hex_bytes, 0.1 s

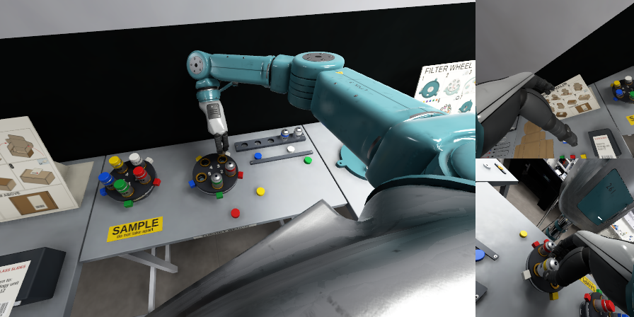R -53 445 383, 0 100 0, 20 0 -98, 24, tips 15 27 124, 24 66 125, 6 67 125. L -510 61 90, 0 100 0, 52 0 -85, 96, tips 15 12 123, 21 -106 124, 4 -106 125. Base. Head -31 54. Camera 590, 0 81 59, 100 0 0

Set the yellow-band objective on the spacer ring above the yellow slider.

73E7F68077FC7F3645E6B800800800800800800800800800800800800800800800000800800800800800800800800800800800800800800
